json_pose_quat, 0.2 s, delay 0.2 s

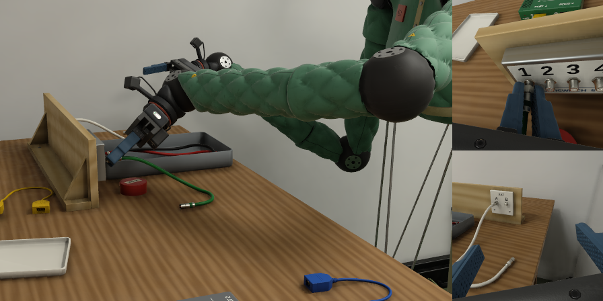R 725 -348 136, 91 41 -7, 41 -87 26, 110. L 896 266 81, 74 41 -54, 15 -88 -46, 11. Camera 978 1631 452, -21 -94 -25, -98 22 0
{"right": {"position": [0.725, -0.348, 0.136], "rotation": [0.053, -0.688, -0.248, -0.680], "gripper": 0.110}, "left": {"position": [0.896, 0.266, 0.081], "rotation": [0.248, -0.876, 0.031, -0.412], "gripper": 0.011}}

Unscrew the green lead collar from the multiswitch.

{"right": {"position": [0.725, -0.347, 0.136], "rotation": [0.052, -0.689, -0.248, -0.679]}, "left": {"position": [0.894, 0.268, 0.080], "rotation": [-0.161, -0.860, -0.176, -0.451], "gripper": 0.000}}
